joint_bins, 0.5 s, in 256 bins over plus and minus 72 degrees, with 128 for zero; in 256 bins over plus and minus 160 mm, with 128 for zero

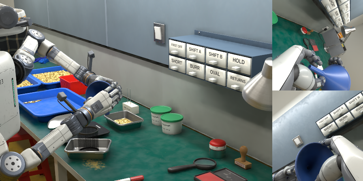R joints 38 17 -62 104 108 -1 -1, 383 195 245, -20 98 -4, 85 19 49, 96, tips 16 -23 117, 21 110 123, 4 110 122, -12 107 121, -28 105 102. L joints 50 113 -82 118 31 39 149, 366 277 240, 26 -97 1, -93 -24 27, 28, tips 14 -26 124, 24 -68 126, 7 -69 125, -10 -40 63, -22 -39 57. Torso joints 485. Camera 905 -1350 722, -24 93 -28, 97 24 -2

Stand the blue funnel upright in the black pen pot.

127 128 129 128 128 127 128 255 127 128 128 128 128 128 128 128 128 128 128 128 128 128 128 131 128 122 107 118 148 139 73 128 128 128 128 128 128 128 128 128 128 128 130 127 128 129 128
